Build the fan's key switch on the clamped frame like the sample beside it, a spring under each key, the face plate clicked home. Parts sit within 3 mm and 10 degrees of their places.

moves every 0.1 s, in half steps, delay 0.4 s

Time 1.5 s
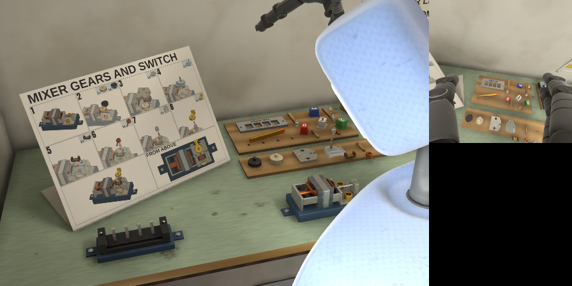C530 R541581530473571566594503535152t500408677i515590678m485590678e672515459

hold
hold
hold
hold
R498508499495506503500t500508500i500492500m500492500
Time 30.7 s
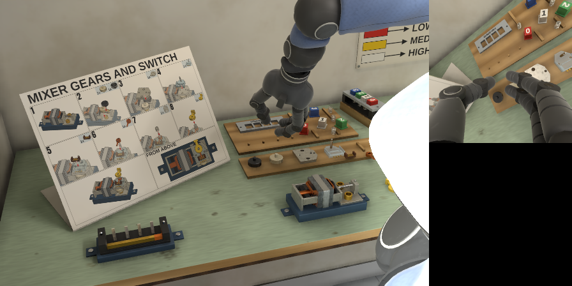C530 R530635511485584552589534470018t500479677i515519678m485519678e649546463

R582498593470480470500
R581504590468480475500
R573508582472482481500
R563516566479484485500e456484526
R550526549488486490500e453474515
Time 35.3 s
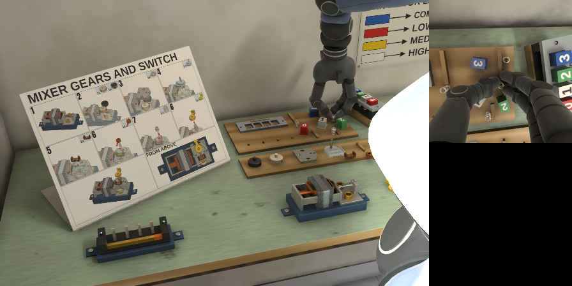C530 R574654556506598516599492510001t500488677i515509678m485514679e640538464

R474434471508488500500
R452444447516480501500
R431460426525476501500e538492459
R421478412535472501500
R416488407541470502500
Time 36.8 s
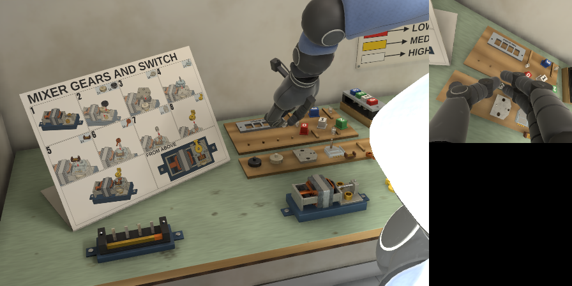C530 R532636513486582556581477554001t500488677i515509678m485514679e645533454

R412492414484464491500e429478526
R412492412488464492500
R412492412488466492500
R411492411486466491500
R413492416485468493500e419508544
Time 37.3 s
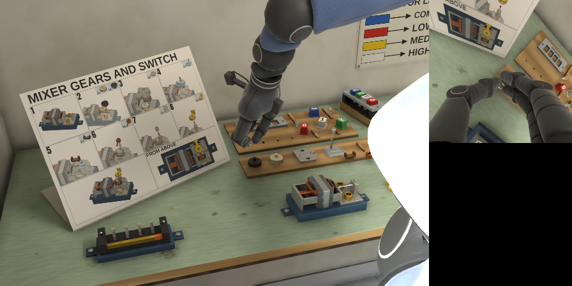C530 R509635490483591537558479579001t500488677i515509678m485514679e627526462

R418492420485470493500e422512542
R418494420487470494500e414492519
R416492415488470492500e406476500
R420496420489474494500e406502519
R429506432493478496500e415516530
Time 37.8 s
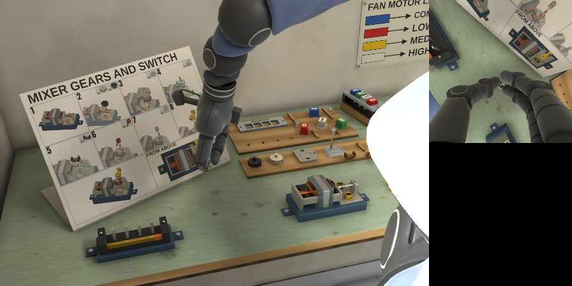C530 R483634464482596521527484595001t500488677i515509678m485514679e599518468

R443518447494482498500e425530539
R456526455496484499500t500503499m500493497e434536542
R472532470496490501500
R488532486497496501500
R498522493499498502500
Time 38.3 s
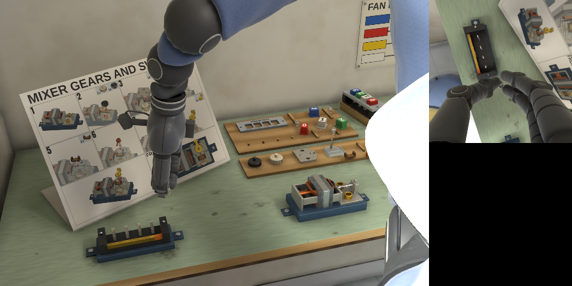C530 R465634446485598511505489599001t500488677i515509678m485514679e578515469

hold
hold
hold
R500500500
R498504499
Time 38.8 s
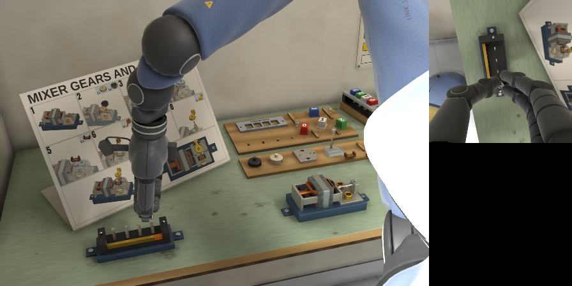C530 R459642439485598508496491600001t500488677i515509678m485514679e566519474

R499506497
R501506498
R503506499
R503506499
R501508496
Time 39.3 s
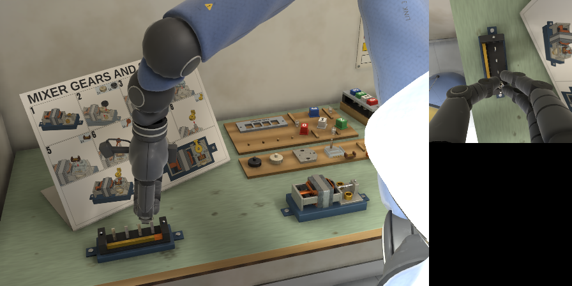C530 R458643439484598508496491600001t500488677i515509678m485514679e565520475

R501508496
R501508498
R501508498
hold
R501500498
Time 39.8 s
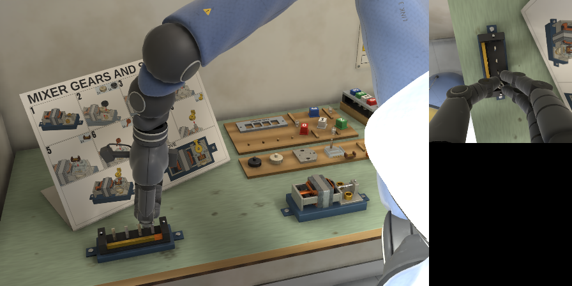C530 R458645439484598508496491600001t500488677i515509678m485514679e564521475

hold
hold
Rt500502499m500497499
Rt500501500m500500501
Rt500499500i500502500m500502500
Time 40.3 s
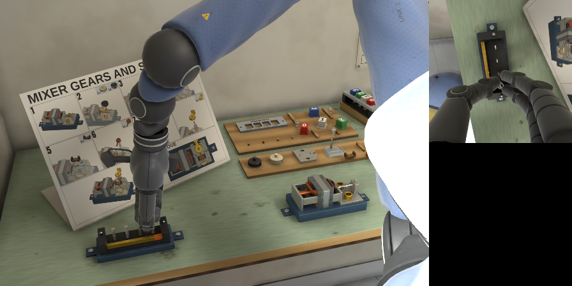C530 R458647439484598508496491600001t500488677i515509678m485514679e563521476

Rt500497500i500503500m500503500
Rt500496500i500505500m500504499
Rt500492499i500509500m500507499
Rm500504499
Rm500501500
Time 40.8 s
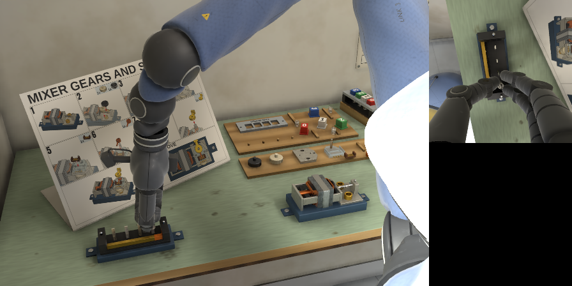C530 R458647439484598508496491600002t500487678i515509677m485515680e563521476

Rt500499500i500503501m500499500
hold
hold
hold
R501476498
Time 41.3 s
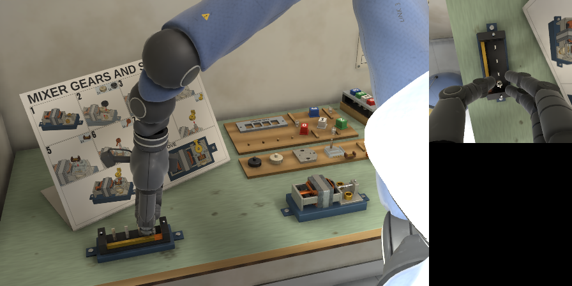C530 R458647439484598508496491600018t500479677i515518677m485521678e563521476

R504454501
R517444518502504501500
R536448539503506503500
R556464564505510506500e591534524
R571478581510512507500e602548530
R577490589517514507500e602554528
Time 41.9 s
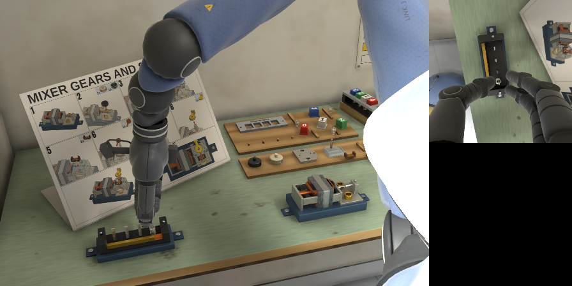C530 R460640441484598509497491600018t500479677i515520678m485520678e569520474

R578496592518516508500e599560525
R579500590521516507500
R579500590521516507500
R573500582518516503500
R566500575516514503500
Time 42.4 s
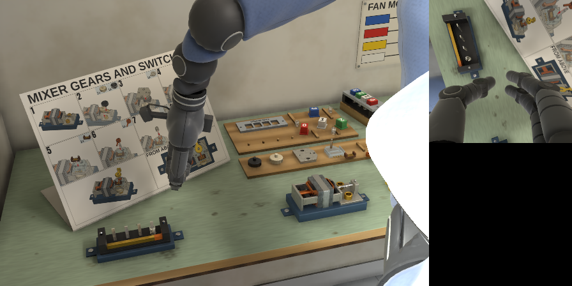C530 R477635462478596519509483598018t500479677i515520678m485520678e596532481

R563498574516514501500e567512479
R567498580518516503500e570462438
R574496584520518504500e575470440
R579496588522518505500e577510463
R579502594523518505500e575532475
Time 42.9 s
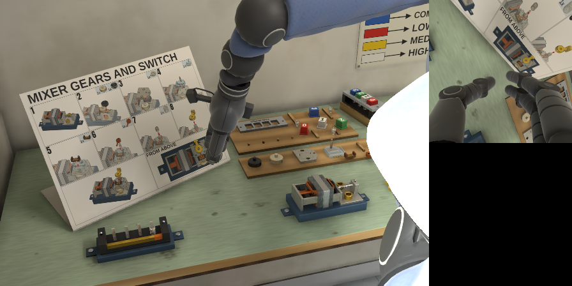C530 R493636483476591533521472594018t500479677i515520678m485520678e614546485

R581500597522518505500e569528473
R581498595516518503500
R581494597499516497500
R580496599480516496500e535488461
R578496600468514496500e516470463
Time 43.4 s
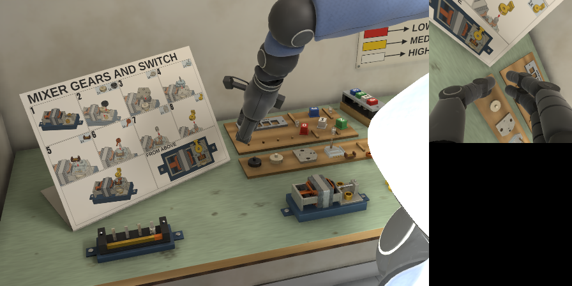C530 R513637507478583551536459583018t500479677i515520678m485520678e634545473

R577496595463512497500e505486485
R569504589465510499500e498508508
R560514577470508501500e486492506
R547524559482506503500e481478500
R534528538491506501500
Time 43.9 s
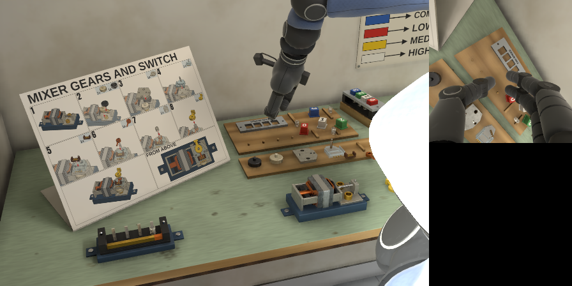C530 R533637533486590541547470583018t500479677i515520678m485520678e646545464

R521532519
R508530507
R502516501
hold
hold
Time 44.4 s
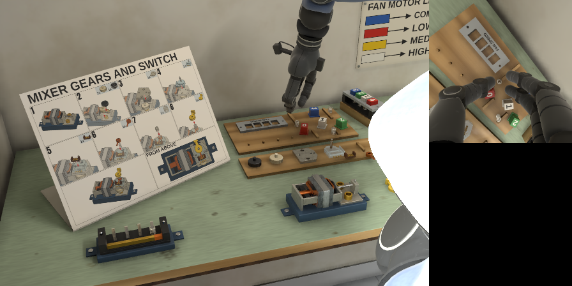C530 R546643549487597522552488585018t500479677i515520678m485520678e644542464

hold
R501498498500502500500
R499506496500506500500
R500512494502510501500
R499518496
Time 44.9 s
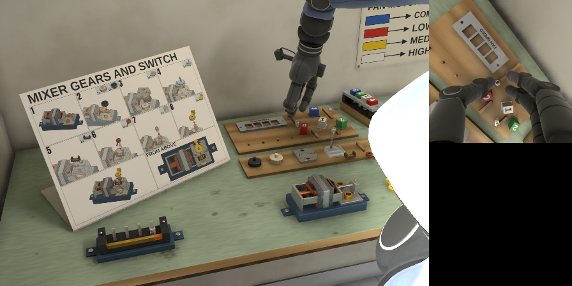C530 R547647550487597522552487584018t500479677i515520678m485520678e644544466

R501518498
R501518498
R501516496
R501512498
R501506498
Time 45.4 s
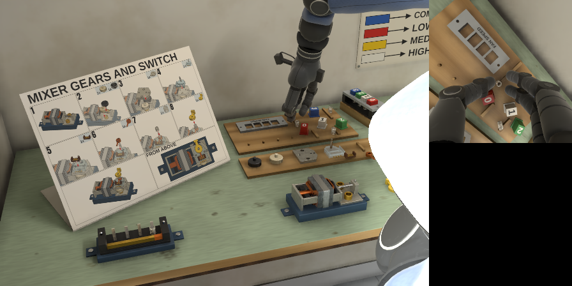C530 R547651550488596524556487582018t500479677i515520678m485520678e644546467

R501502498
hold
hold
hold
Rt500505500i500494500m500494500
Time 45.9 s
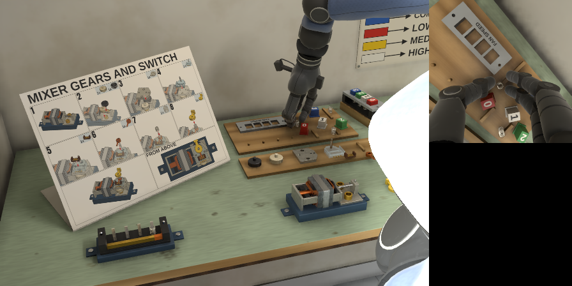C530 R547654550488596524556487582018t500479677i515520678m485520678e644547467

hold
Rt500505500i500494500m500494500
Rt500505500i500494500m500494500
Rt500505500i500494500m500494500
Rt500500499i500494500m500499500
Rt500503499i500499499m500497498
Rt500504498i500499499m500495498
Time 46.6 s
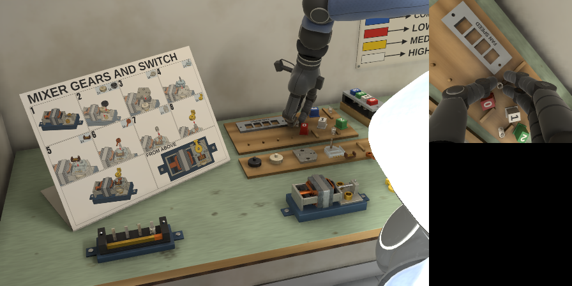C530 R547654550488596524556487582008t500484677i515514678m485514678e644547468

Ri500500499
hold
Rt500504499m500495498
hold
hold
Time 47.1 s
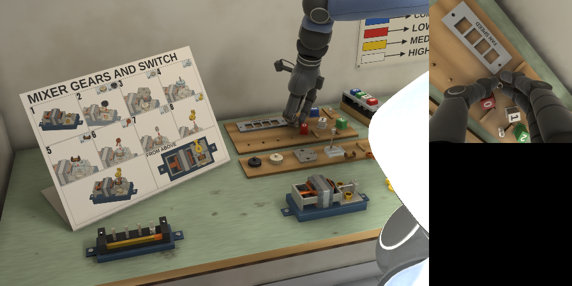C530 R547654550488596524556487582003t500486677i515509678m485513679e644547468

R501476498
R497454495
R486436483503496499500
R471432466507492498500
R447444441517488499500e501484484
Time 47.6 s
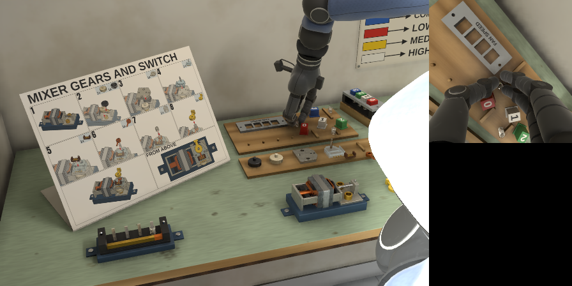C530 R547654550488596524556487582002t500486677i515508677m485513679e644547468

R429464419528484498500e502490488
R419480405534482498500e498490493
R415488402538482499500e487488502
R414494402535482503500e474488511
R414494402529480503500
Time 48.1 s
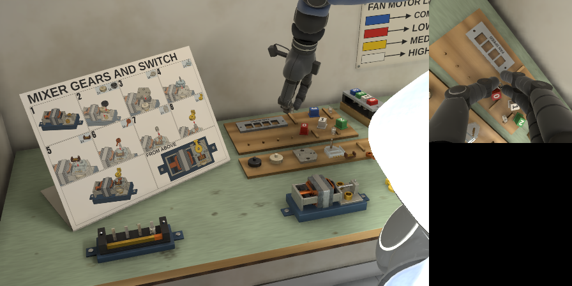C530 R539640541487594532551479584002t500486677i515508677m485513679e644540462

R415494404515476500500
R414492406501476498500
R414492408489476496500
R414492408485474493500
R414490408483474493500e435478519
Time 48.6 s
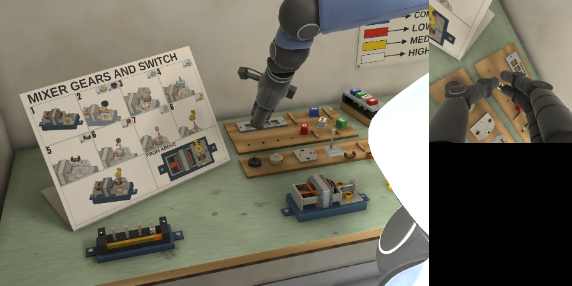C530 R516637516480580556536453580002t500486677i515508677m485513679e634533464

R414488408485474493500e431474514
R414488408489474494500e430474509
R414490406490474497500e429476507
R414490406490474499500e429476505
R416490408488474498500
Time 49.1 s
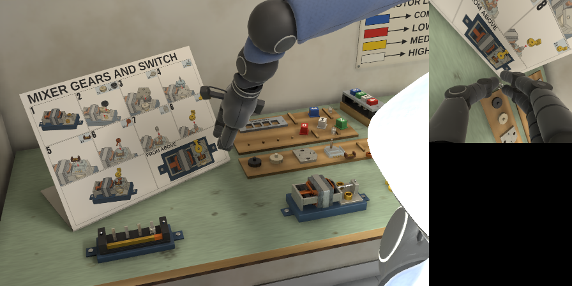C530 R495636493474585545517458589002t500486677i515508677m485513679e618527468

R415490410484474497500e430510530
R416490413481476494500e429522539
R416490415479476493500e423510524
R414490412478476491500e419494506
R421494417480478492500
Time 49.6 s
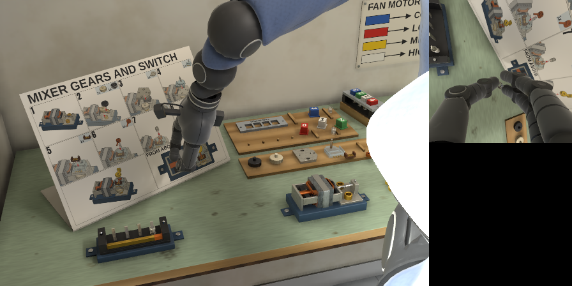C530 R473634468469590532494465593002t500486677i515508677m485513679e596517467

R429504425483482493500
R443514440489486496500e426520523
R456526455492488498500e436538537
R474532475e456534532
R489530488497496501500
